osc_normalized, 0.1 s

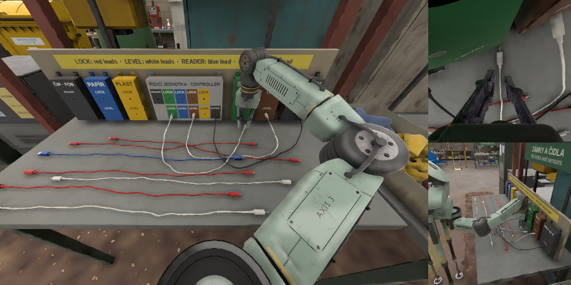R 762 -131 53, 7 -3 -100, -41 -91 0, 21. Base. Head 0 42. Camera 240 0 408, 74 0 -67, 0 -100 0

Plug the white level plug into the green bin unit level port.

[-0.005, -0.007, -0.048, 0.000, 0.000, 0.000, 0.65, 0.000, 0.000, 0.000, 0.000, 0.000]
